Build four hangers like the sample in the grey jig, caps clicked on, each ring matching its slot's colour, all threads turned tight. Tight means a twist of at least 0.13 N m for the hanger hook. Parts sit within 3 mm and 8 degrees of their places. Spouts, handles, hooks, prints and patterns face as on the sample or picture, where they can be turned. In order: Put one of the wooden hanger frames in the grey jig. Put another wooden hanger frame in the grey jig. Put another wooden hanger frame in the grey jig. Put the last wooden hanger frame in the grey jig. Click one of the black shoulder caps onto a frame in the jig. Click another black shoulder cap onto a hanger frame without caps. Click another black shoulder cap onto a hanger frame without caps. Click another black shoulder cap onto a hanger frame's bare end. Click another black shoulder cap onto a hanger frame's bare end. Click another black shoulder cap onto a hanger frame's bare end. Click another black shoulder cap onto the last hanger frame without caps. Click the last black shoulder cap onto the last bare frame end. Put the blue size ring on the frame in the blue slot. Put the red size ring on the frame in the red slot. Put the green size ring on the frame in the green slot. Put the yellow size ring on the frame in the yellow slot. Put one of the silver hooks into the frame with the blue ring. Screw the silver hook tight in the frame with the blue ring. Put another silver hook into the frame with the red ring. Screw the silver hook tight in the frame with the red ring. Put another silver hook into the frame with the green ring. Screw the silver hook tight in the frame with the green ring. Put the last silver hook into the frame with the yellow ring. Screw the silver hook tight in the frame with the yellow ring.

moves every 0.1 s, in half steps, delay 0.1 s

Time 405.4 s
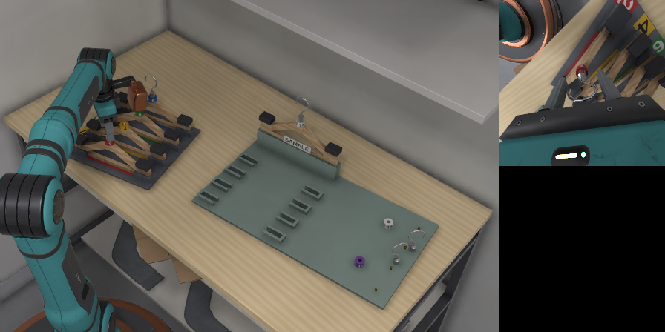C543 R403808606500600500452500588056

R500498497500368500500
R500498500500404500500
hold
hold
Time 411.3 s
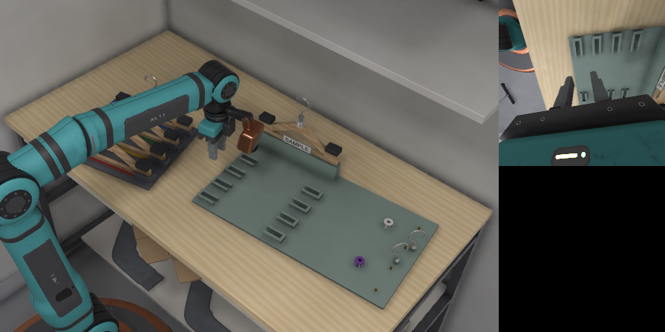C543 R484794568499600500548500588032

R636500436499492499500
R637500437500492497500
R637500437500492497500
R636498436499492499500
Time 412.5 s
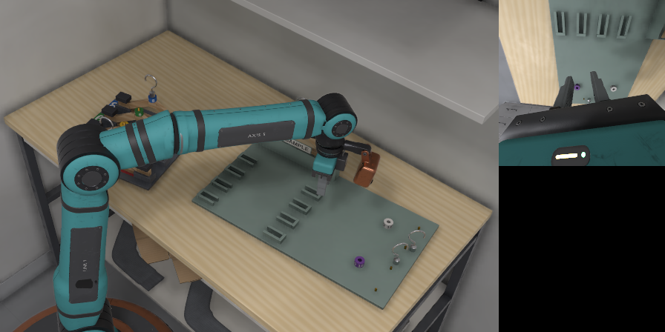C543 R551794537499600500535500594032

R633502438500492497500
R632506437500492500500
R630516438500490500500
R625536441500490500500
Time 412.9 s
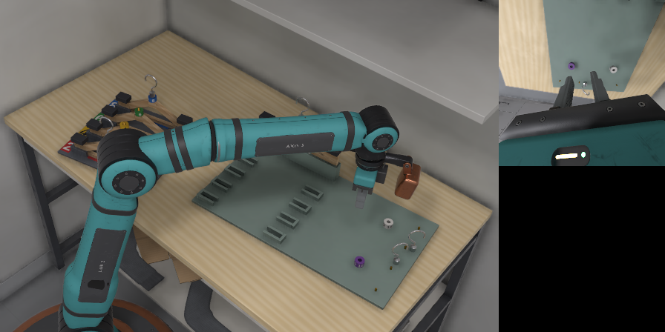C543 R573794527500600500531500595032

R616556446499490499500
R593580456499490499500
R570594467499490499500
R541586479500492497500
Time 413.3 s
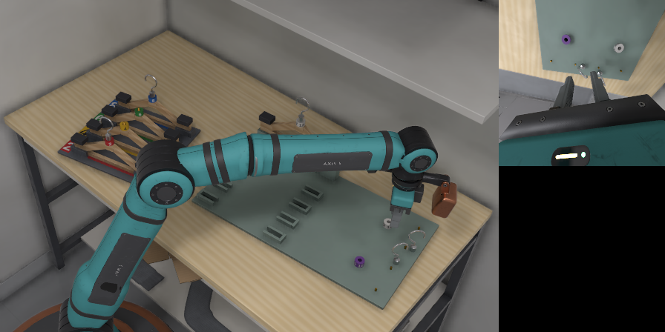C543 R593803518499600500525500597032

R519566488
R504538496
hold
hold
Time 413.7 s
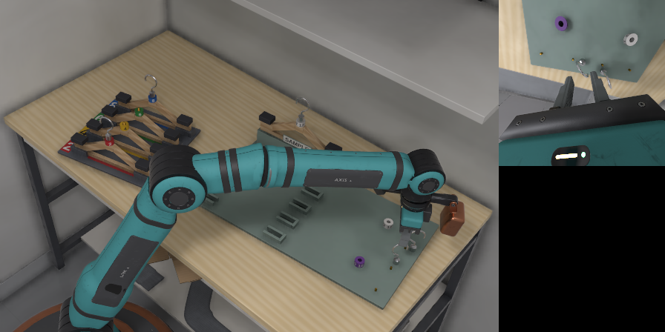C543 R598815515500600500522500598032

hold
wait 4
R494496500
hold
hold
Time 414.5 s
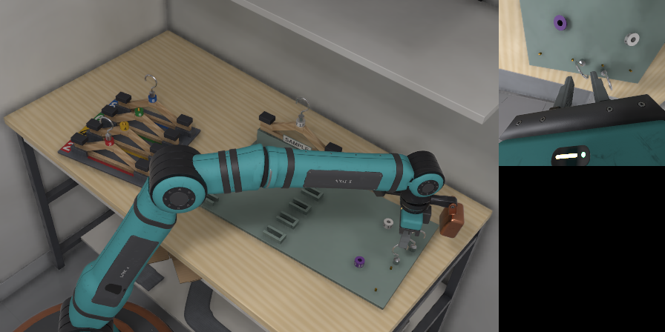C543 R598816515500600500522500598032

R497496500
hold
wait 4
R497502500500494500500
R497510500500490500500
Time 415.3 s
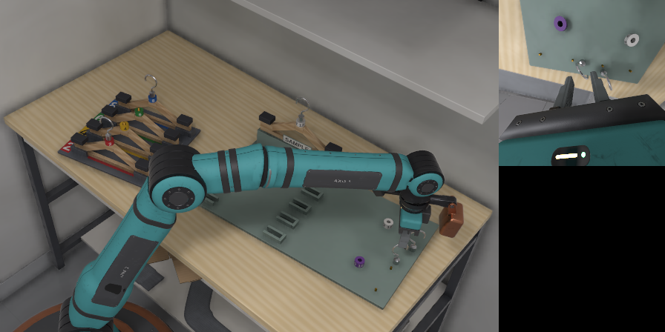C543 R598816515500600500521500598032

R497524500500480500500
R499538499500470500500
R499550499500462500500
R500556500500458500500
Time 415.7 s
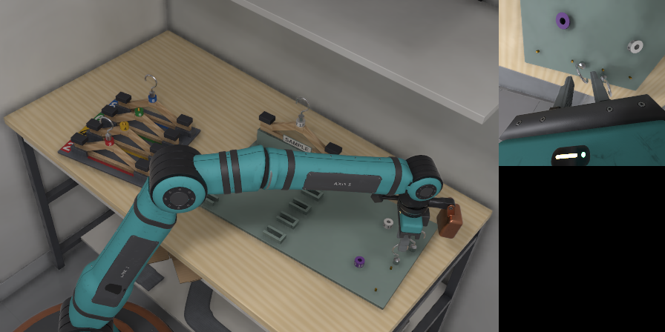C543 R598821516500600500509500600032

R499556501500458500500
R499552501500460500500
R497540500500470500500
R497528500500478500500
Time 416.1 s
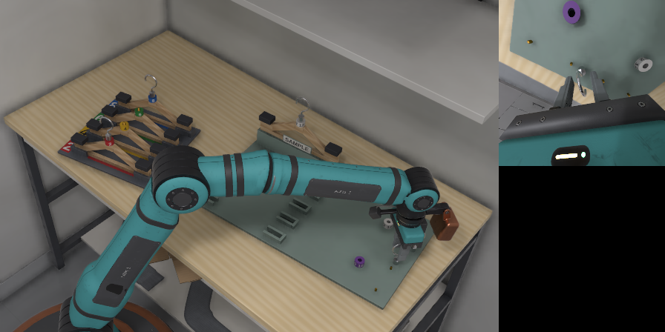C543 R598830516500600500486500599032

hold
hold
hold
R499498499
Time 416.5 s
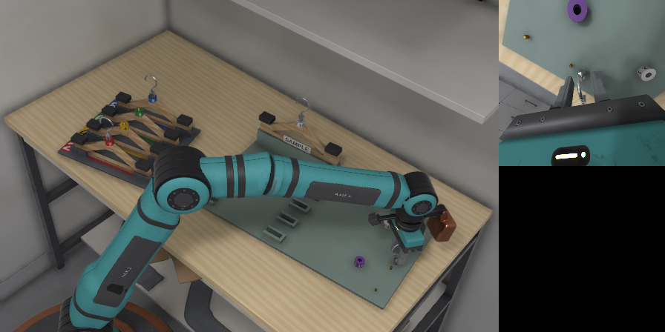C543 R598833516500600500479500598032

R499498499500500500468
hold
hold
hold
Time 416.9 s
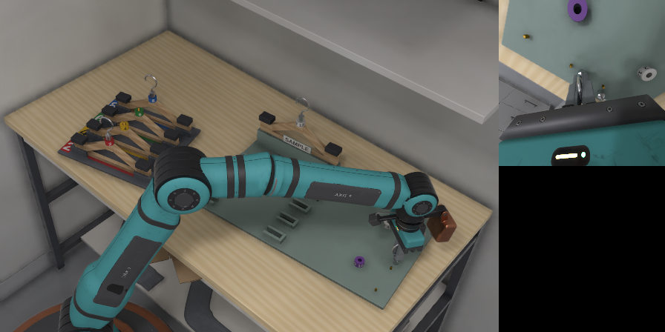C543 R599833516500600500479500598004

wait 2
R497482500
R497468500
R497458500501496499500
R497454500501490499500
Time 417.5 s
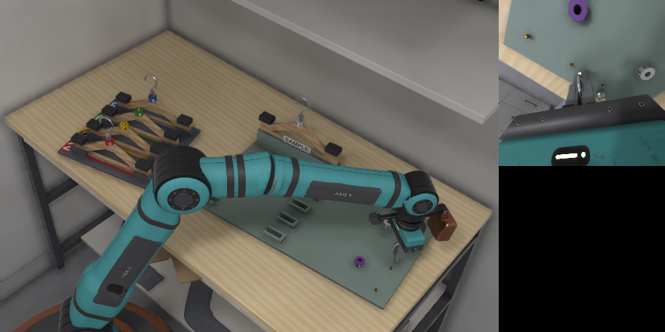C543 R598832516500600500479500598003

R494442500500478500500
R491430502500466500500
R485422508500456500500
R478420512500452500500
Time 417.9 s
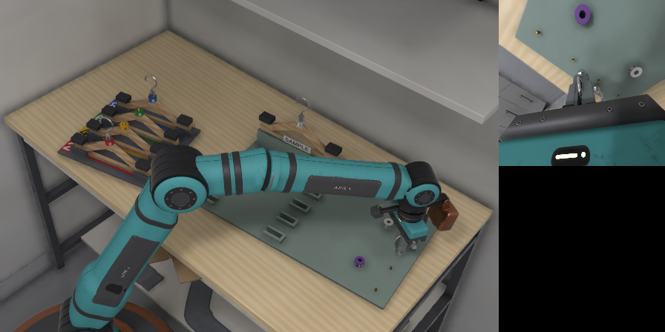C543 R598823516500600500469500595003

R472424517500450500500
R467428520500450500500
R461436525500450500500
R455446528500450500500
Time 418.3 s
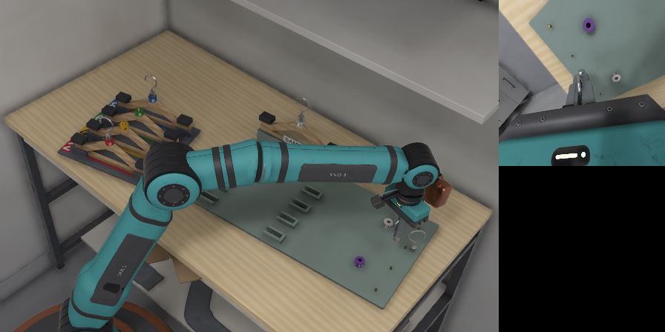C543 R594811519500600500444500583003

R447452534500450500500
R442458537500450500500
R434466541500450500500
R430472545500450500500
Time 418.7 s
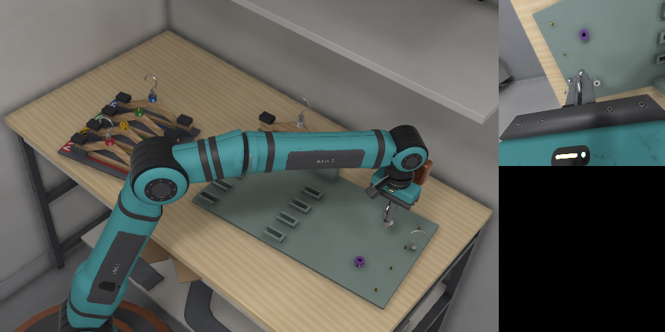C543 R587803524500600500422500563003

R424480550501450501500
R420486551501450501500
R417492554501448501500
R412494555500448500500
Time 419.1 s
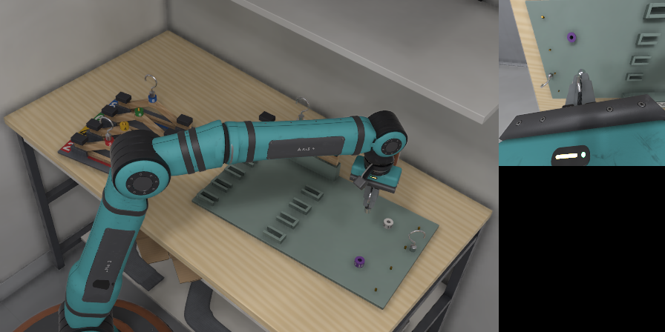C543 R575800532500600500408500538003

R411496557500450500500
R409496558500450500500
R411496559501450501500
R412496558501450501500
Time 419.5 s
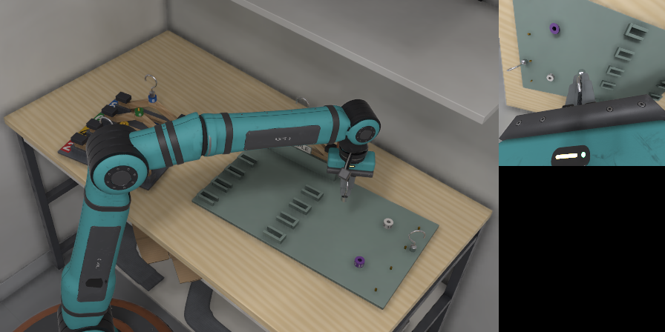C543 R561800541500600499400500510003

R412496558501450501500
R411496557501450499500
R409496558501450499500
R409496558500450500500
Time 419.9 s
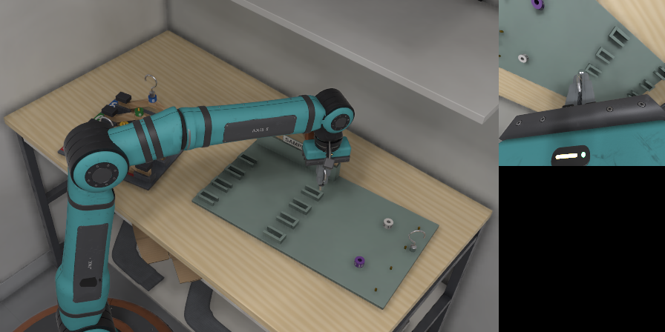C543 R547800551500600500402500481003

R411498559501450501500
R411498559501448501500
R411496559501448501500
R409496558500448500500
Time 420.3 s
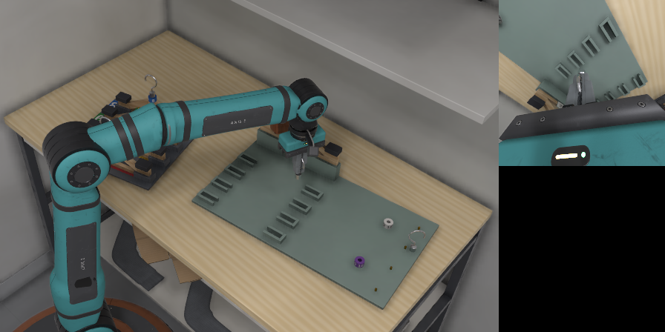C543 R533800561500600500411500454003

R411496557500450500500
R411498557500450500500
R412496558501450501500
R411498559501450501500
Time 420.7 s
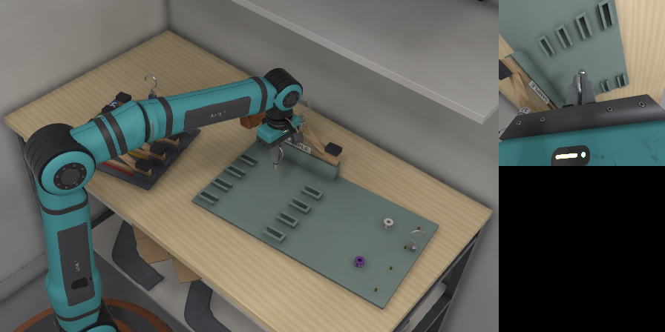C543 R519799571501600500429500430003

R411496559501450501500
R409498558500450500500
R409498558500450500500
R409498558500448500500
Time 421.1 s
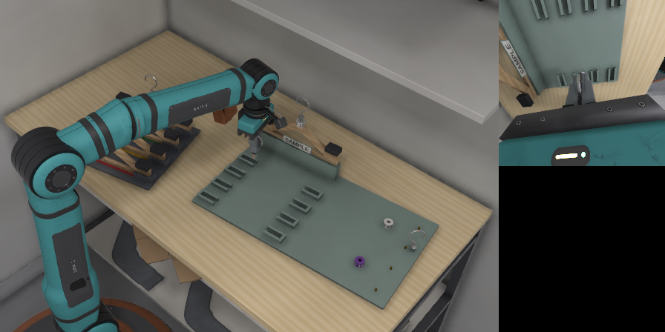C543 R504799581500600500452500412003

R412496558501448501500
R412498558501450501500
R412498558501450501500
R411498557500450500500
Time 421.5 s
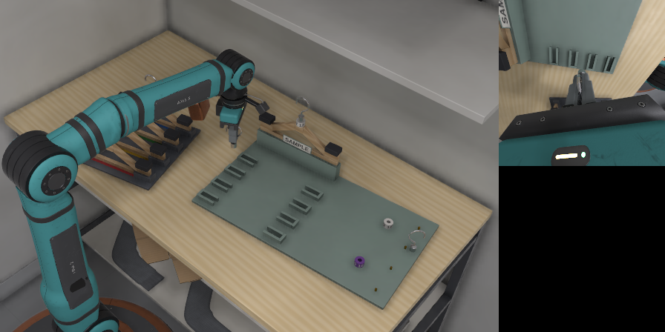C543 R490799591500600500479500402003

R411496557500450500500
R412496558500450500500
R412496558501448501500
R412498558501448501500
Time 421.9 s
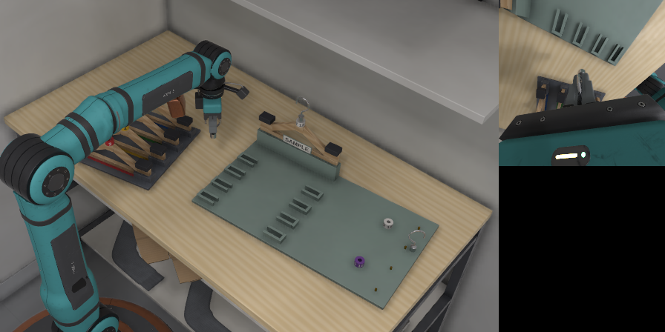C543 R476799601501600500508500400003

R412498558501448501500
R412498558501450501500
R412498558500450500500
R412498558500450500500
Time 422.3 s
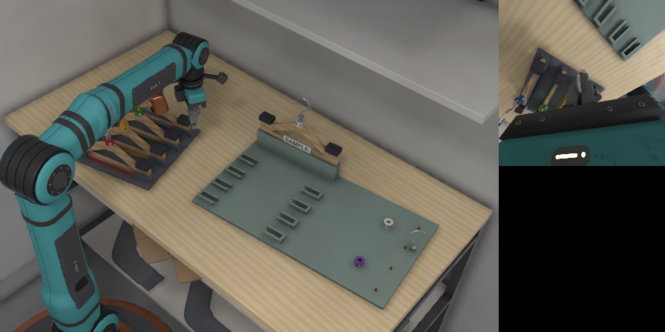C543 R462799611501600500537500407003

R411498557500450500500
R411498557501450501500
R411498557501448501500
R412498558500448503500
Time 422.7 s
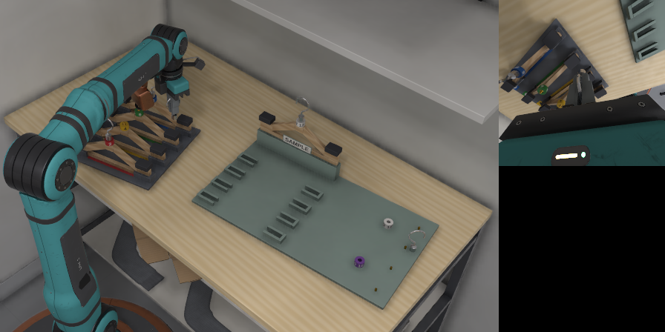C543 R447799620501600500561499421003

R412498558499448501500
R412498558500450500500
R415496555501452501500
R420496551501454501500
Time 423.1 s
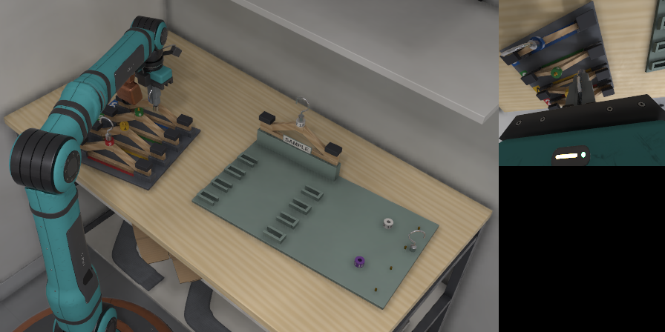C543 R433799631501600499582499443003

R437498541501464501500
R453498529500474500500
R474498513500484500500
hold
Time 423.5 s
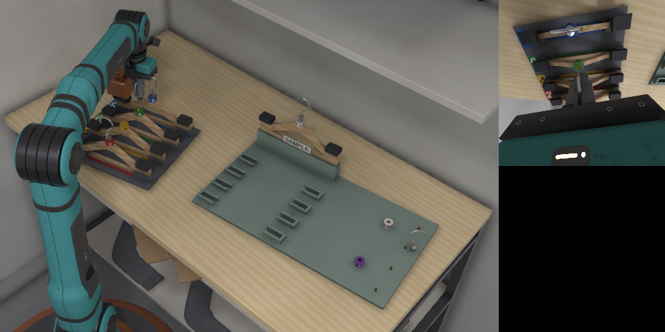C543 R422799638500600500593500462003

hold
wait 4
R503498497
hold
R503498497
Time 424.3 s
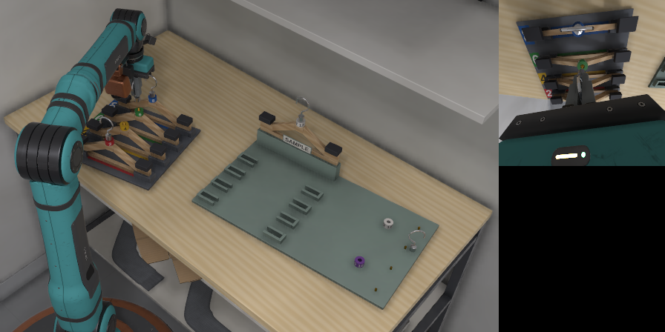C543 R421799639500600500594500465003

hold
hold
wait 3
R500508497
R500520497
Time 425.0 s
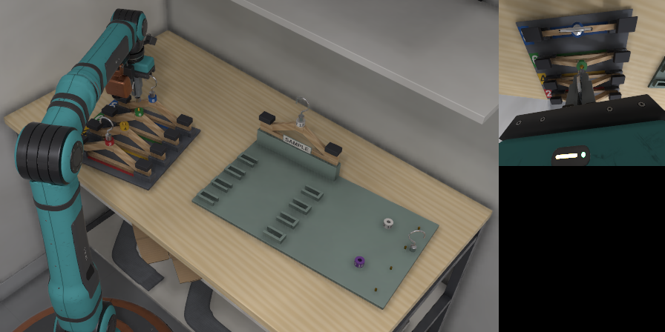C543 R421800639500600500594500465003

R500530497
R500532497
R500526497
R500520497
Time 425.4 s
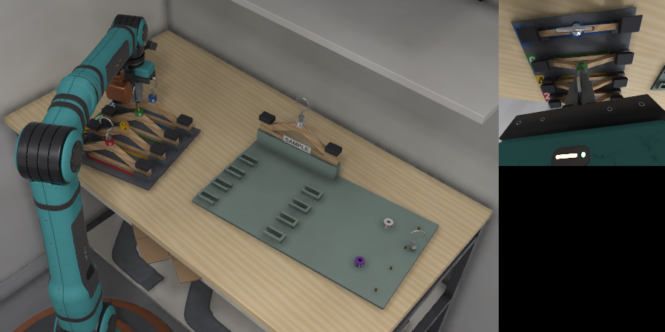C543 R421805639500600500594500465003

R501514499
R501512499
hold
hold
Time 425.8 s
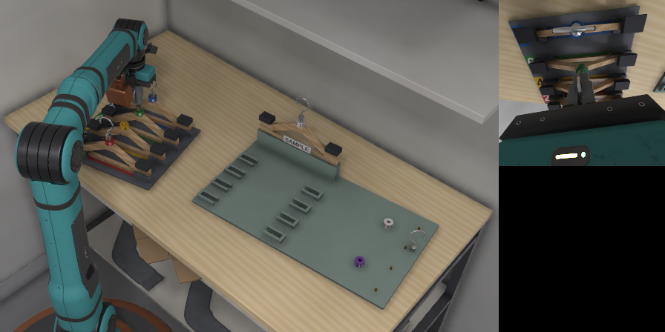C543 R421807639500600500594500465003

hold
R500502497500544500500
R500502497500588500500
R500500497500622500500
R500500497500634500500
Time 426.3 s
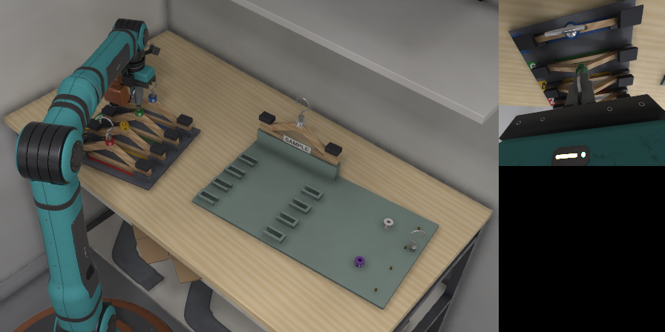C543 R421807639500600500586500448003

R500500497500640500500
R500500497500640500500
R500500497500640500500
R503500497500640500500
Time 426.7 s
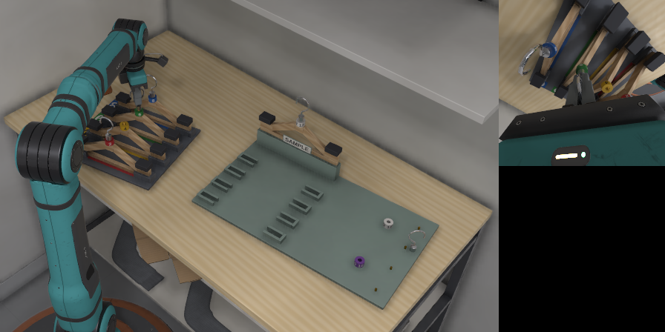C543 R421807639500600500525500403003

R503500497500640500500
R503500497500640500500
R502500496500640500500
R502500496501640499500
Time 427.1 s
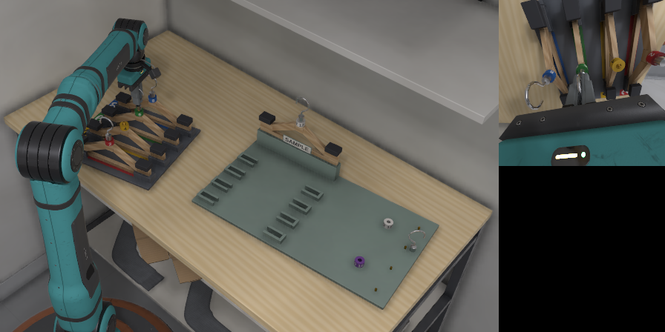C543 R421807639500600500449500414003

R502500496501640499500
R502500496500640500500
R503500497500642500500
R503500497500642500500
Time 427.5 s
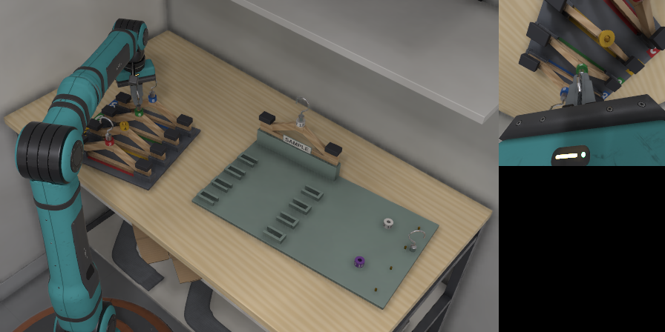C543 R421807639500600500403500476003

R502500496500640500500
R502500496500640500500
R502500496500640500500
R500500497500640500500
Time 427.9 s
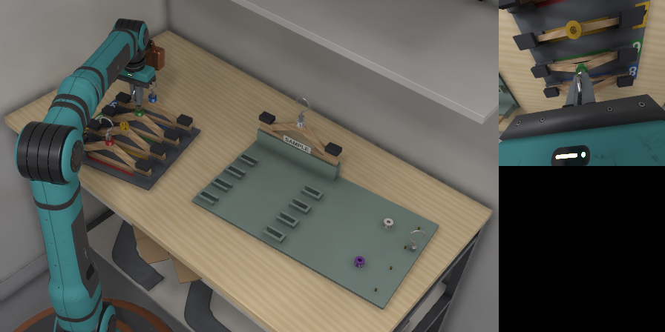C543 R421807639500600500415500552003

R500500497500640500500
R500500497500640500500
R500500497500640500500
R500500497500640500500
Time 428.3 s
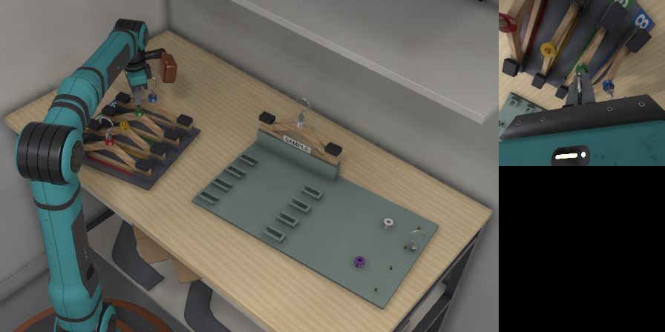C543 R421807639500600500477500597003

R501502499500640500500
R501502499500640500500
R501502499500640500500
R500502497500640500500
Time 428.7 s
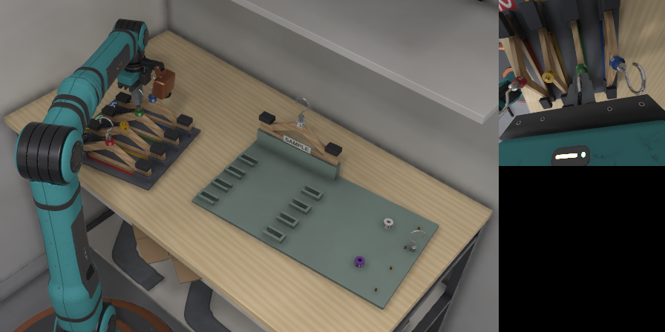C543 R421807639500600500553500585003

R500502497500640500500
R500502497500634500540
R500502497500596500540
R500498497500554500538
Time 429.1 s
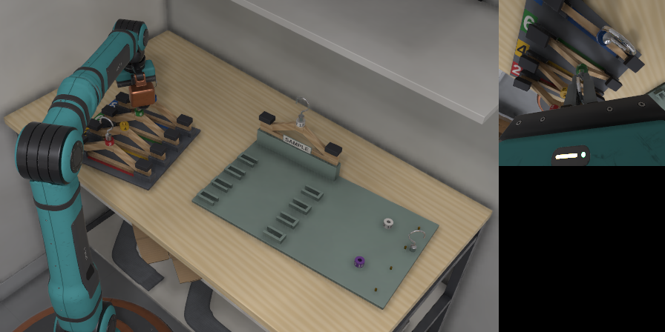C543 R421808639500600500597500522018

R500496497
R500496497500498500500
R501496499500458500500
R501496499500414500500
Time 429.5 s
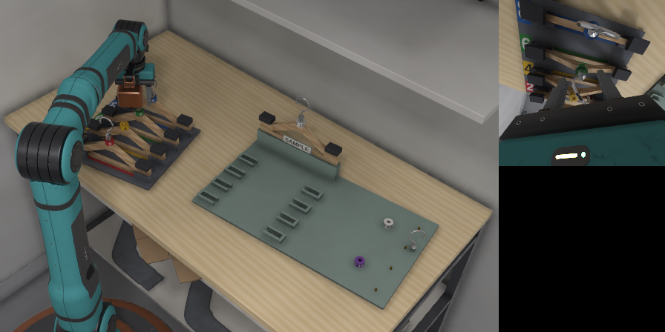C543 R421808639500600500600500500056

R500496497500382500500
R499496499500366500500
R499496499500362500500
R499496499500362500500
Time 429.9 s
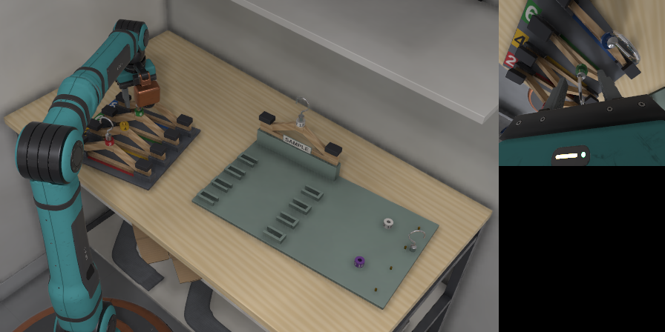C543 R421808639500600500585500553056

R500496497500362500500
R500498497501362499500
R500498497501360499500
R500498497501360499500
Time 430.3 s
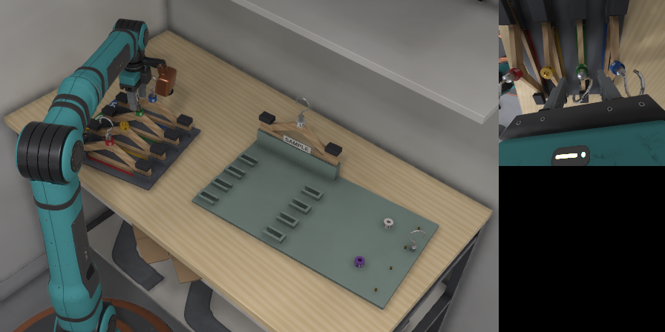C543 R421807639500600500522500597056

R500498497500362500500
R500498497500362500500
R501498499500362500500
R501496499500362500500
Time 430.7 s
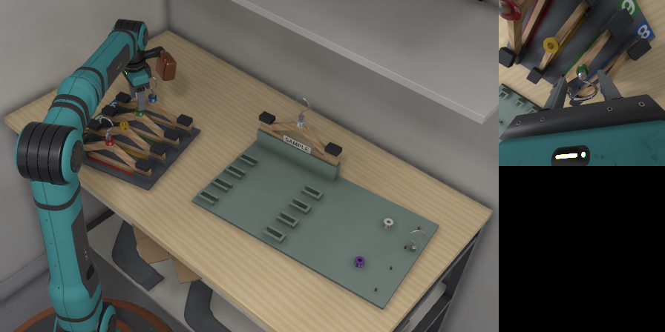C543 R421807639500600500446500584056

R500496497500362500500
R500496497500362500500
R500498497500360500500
R500498497500360500500
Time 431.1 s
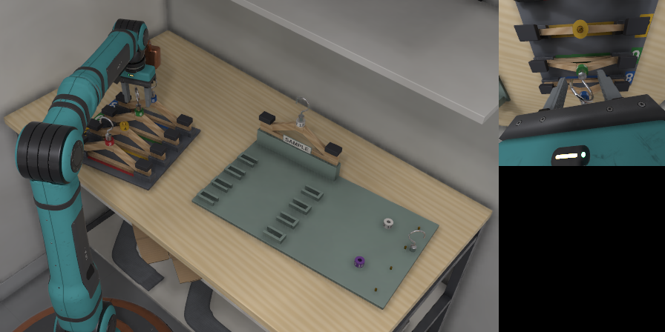C543 R421807639500600500402500521056

R500498497500362500500
R500498497500362500500
R501498499500362500500
R501498499499362501500
